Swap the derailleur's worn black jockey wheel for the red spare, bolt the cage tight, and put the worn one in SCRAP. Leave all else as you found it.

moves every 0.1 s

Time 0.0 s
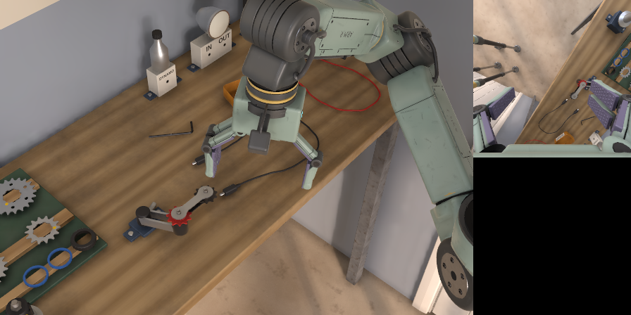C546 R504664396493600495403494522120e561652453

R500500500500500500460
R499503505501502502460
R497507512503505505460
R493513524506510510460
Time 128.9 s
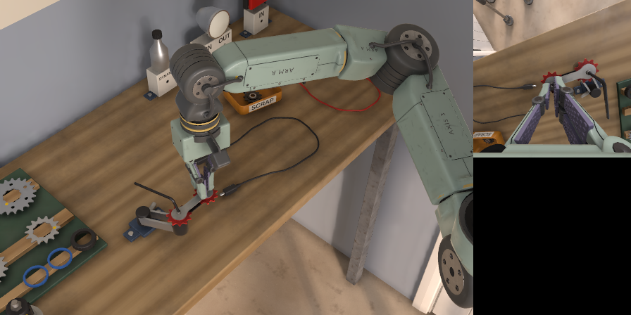C546 R482709433500600500407500464006e566664461

R503500501500556500500e505490497
R503500500500557500500e503495498
R503500499500558500500e502500500
R503500498500558500500e501500500
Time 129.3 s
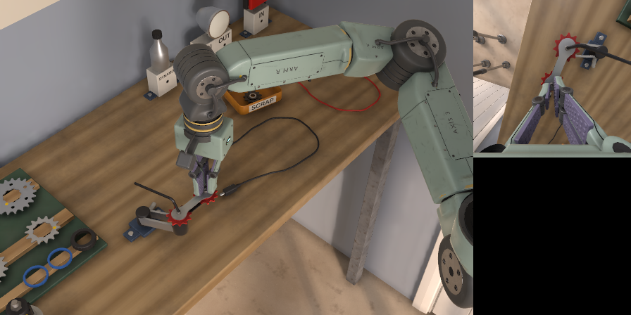C546 R483709433500600500412500547006e569661460

R502500498500557500500e499504502
R502500497500558500500
R501500497500557500500e499501500
R501500497500556500500e499501500
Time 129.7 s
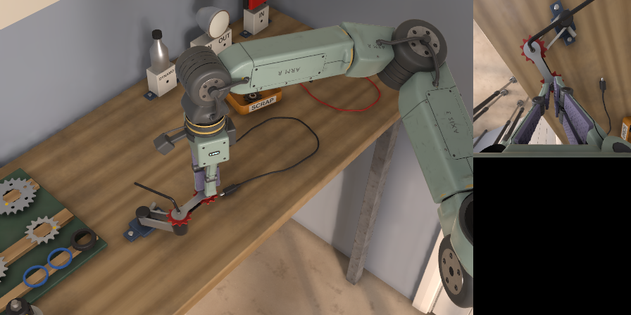C546 R484709432500600501468499595006e569661460

R500500497499558500500e498503501
R499500497499557500500e499498499
R499500497500557500500e497501500
R498500497500557500500e498498499
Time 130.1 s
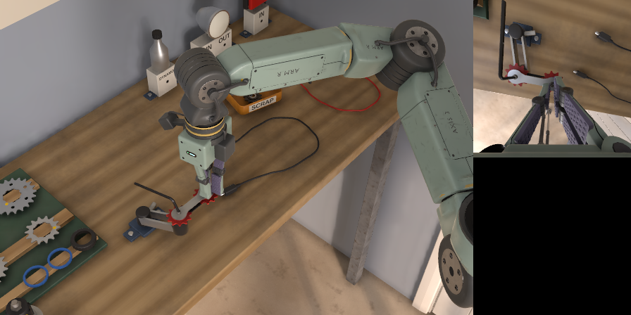C546 R484709431500600500560500580006e568662460

R498500498500557500500e497502500
R497500498500557500500
R497500499500558500500e497501499
R497501499500558500500e498501500
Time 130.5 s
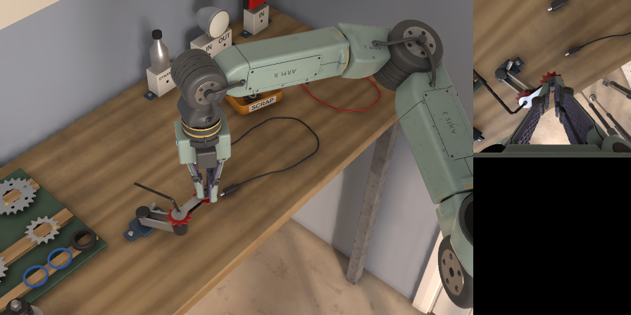C546 R483709430500600500600500507007e567661460

R497501500500557500500e497503501
R497501501500557500500e499499499
R497501502500553500500
R499501502500534500500
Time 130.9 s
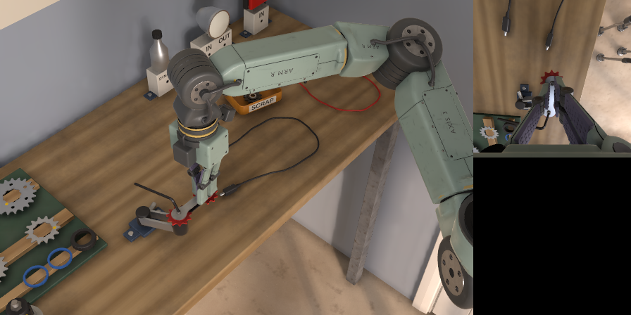C546 R481709430500600500579500439007e566660459

R500501502500513500500
hold
hold
R501501502501500500510
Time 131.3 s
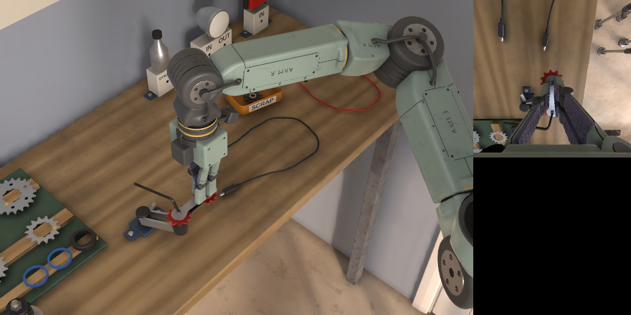C546 R481709430500600499572500430007e567658458

R502501502501500500509
hold
hold
R500499500
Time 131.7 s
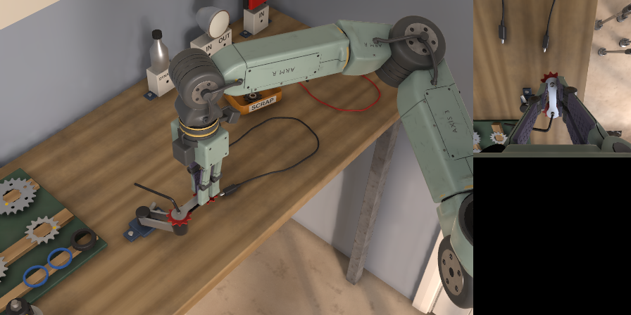C546 R482710430500600500571500430016e567658458

R500493500
R500485499500499500500
R500478498500494500500
R501476497499486500500
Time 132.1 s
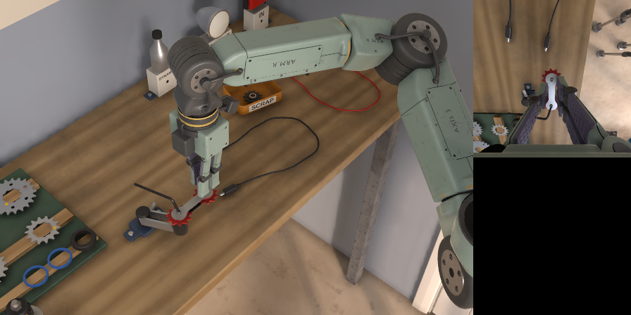C546 R482702430500600500576500435016e567656457

R502482494499472499500
R503492491499459499500e492513505
R504498491499452500500e492520508
R505500493499449500500
